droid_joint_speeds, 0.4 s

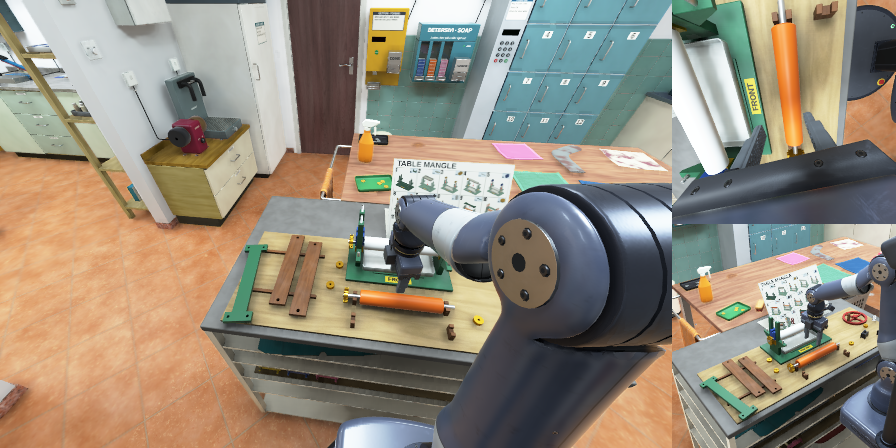R joints -9 20 99 0 58 -91, 446 63 127, 7 0 -100, -98 -18 -7, 56. Torso joints 488. Base. Camera 24 165 662, 75 10 -66, 14 -99 0

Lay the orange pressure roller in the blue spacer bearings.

[0.05, 0.13, 0.06, 0.02, -0.06, 0.30, 0.49, 0.000, 0.000, 0.000, 0.000]
